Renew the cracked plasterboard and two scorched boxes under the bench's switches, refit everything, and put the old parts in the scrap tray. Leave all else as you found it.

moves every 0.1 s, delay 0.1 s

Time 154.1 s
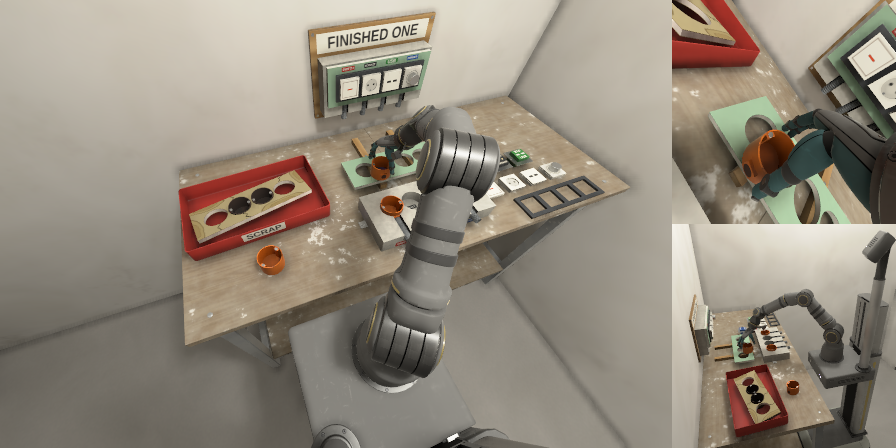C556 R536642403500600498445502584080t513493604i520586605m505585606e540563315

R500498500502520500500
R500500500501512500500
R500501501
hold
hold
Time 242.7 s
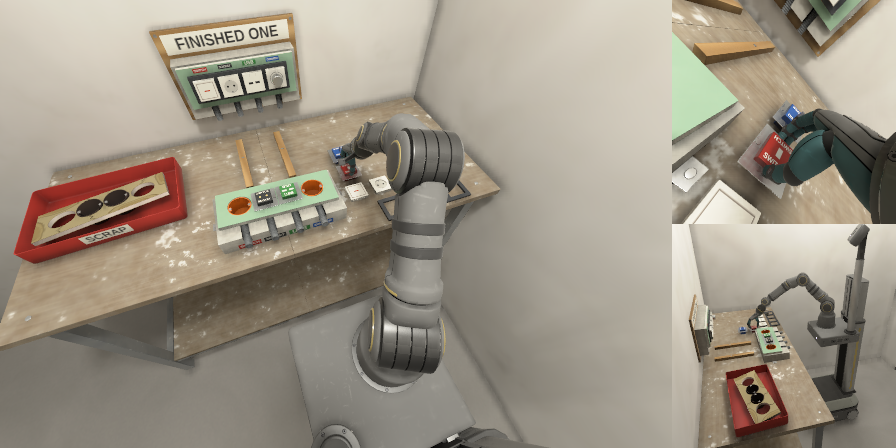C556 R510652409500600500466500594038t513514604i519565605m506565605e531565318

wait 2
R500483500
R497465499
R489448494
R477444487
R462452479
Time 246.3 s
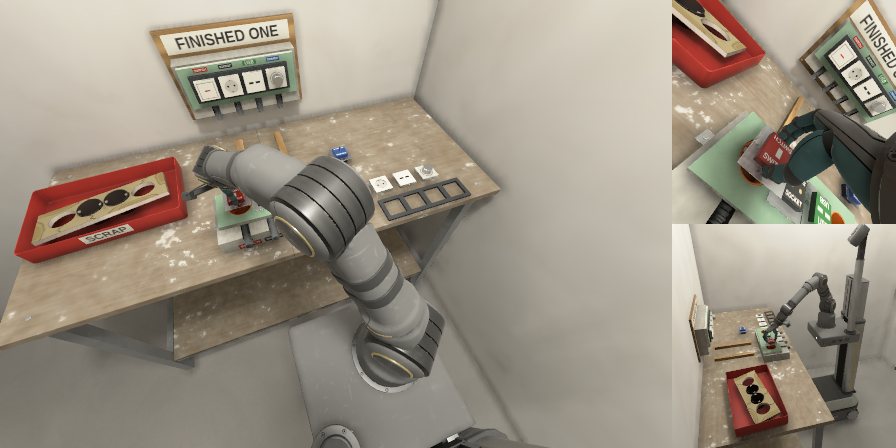C556 R432634364500600500467500594038t513514604i520564605m506565605e497556291

hold
R501502501
R501505501499500501500
R501509501
R501512501
R501514501
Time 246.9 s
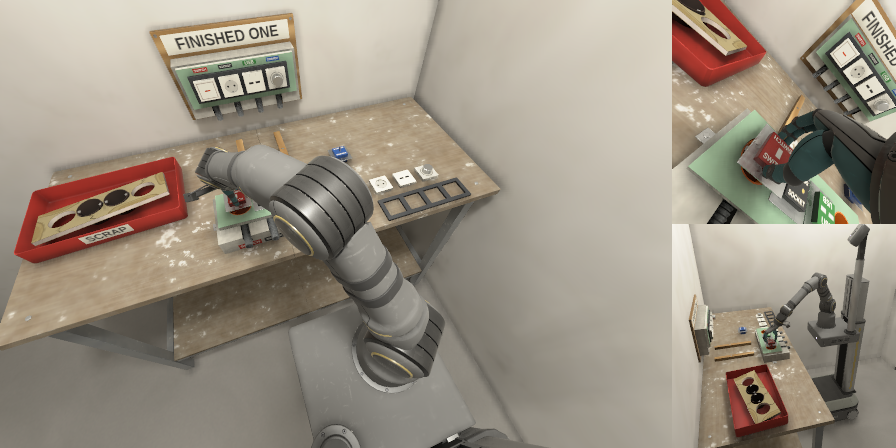C556 R432635364500600500467500594038t513514604i520564605m506565605e497556292

R501514501
R501512500
R500509500
hold
hold
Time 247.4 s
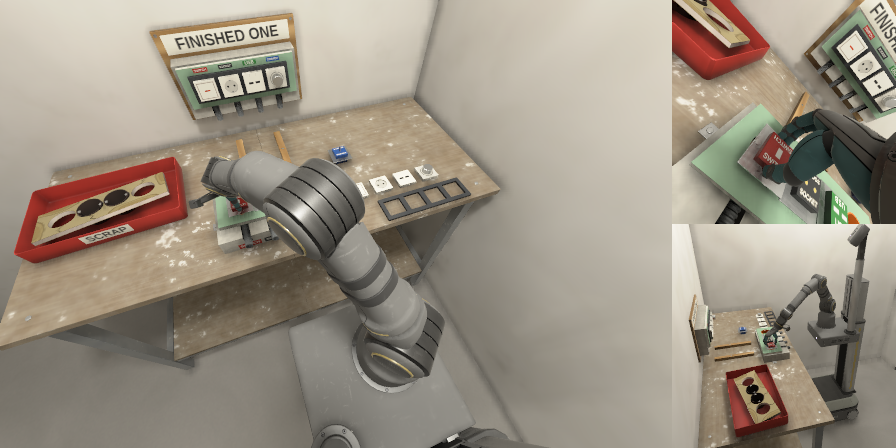C556 R432641364499600499467500594038t513514604i520564605m506565605e495558292

R501500501
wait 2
R501501501
R501503501
R501506501
R501509501
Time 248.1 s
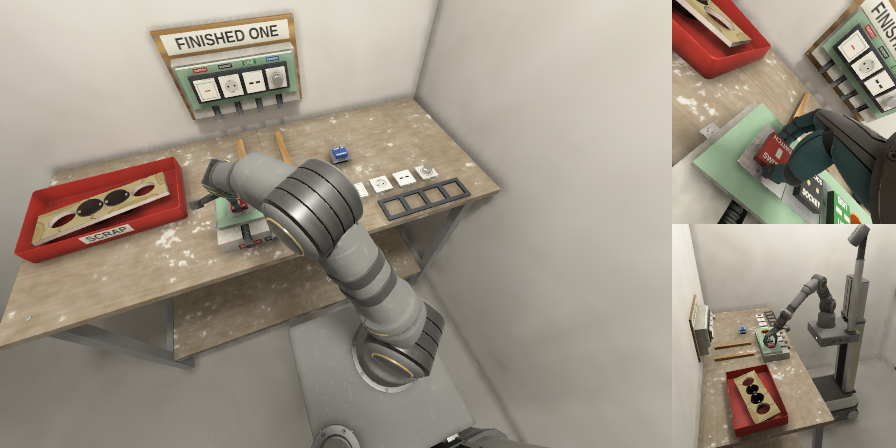C556 R432642364499600499467500594038t513514604i520564605m506564605e494558293

R501511501500500500500
R501513501
R501514501
R501514501
R502515501
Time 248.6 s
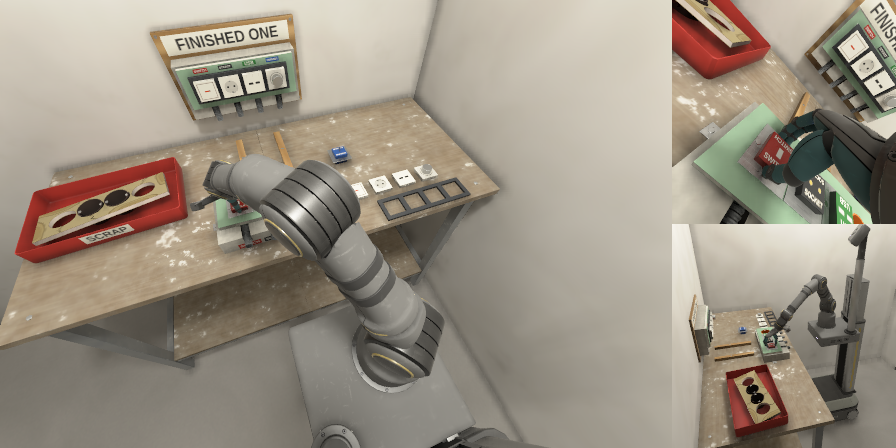C555 R431643365498600500466499594038t513514604i519564605m506564605e493559293

hold
R502516501
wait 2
R502511501t502530491i499486497m499486496
R502508501t501511498i500495499m500495499
R502504500t500499500i500501500m500501500
R502501500t500499500
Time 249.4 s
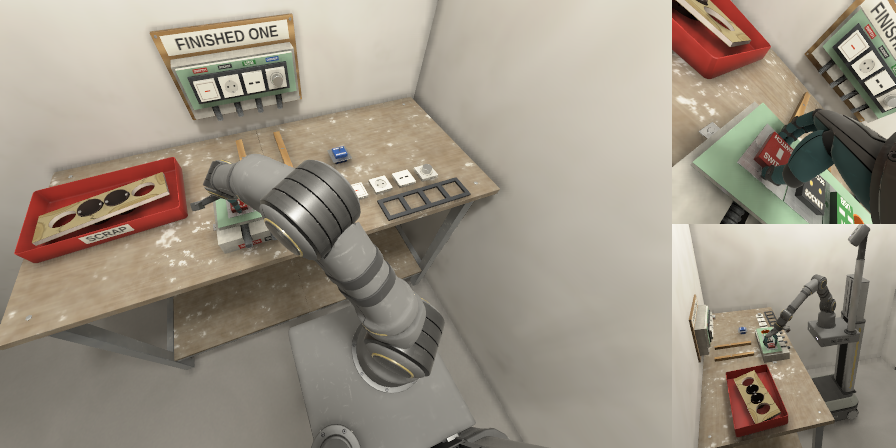C556 R432643365498600500466499594039t513512604i520564604m506564604e493559293

R501499500t500499500i500502500m500502500
R501497501t500498500i500502500m500502500
R503485502t500494500i500506500m500505500
R508473506t499492500i500509501m500509501
R520470518t499495500i500506501m499506501
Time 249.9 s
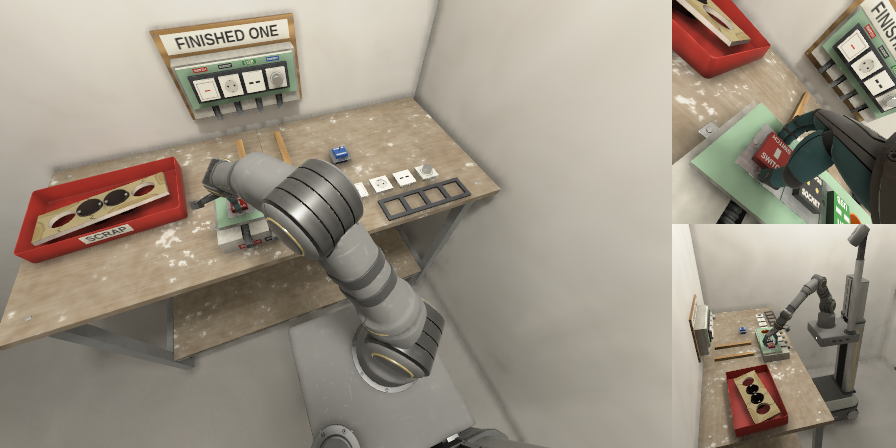C556 R433641365499600500467500594049t513508604i520569605m506569604e494558293

R535477531t500499500i500502500
R545488541t500501500
R550495544
R550499544
R550500545
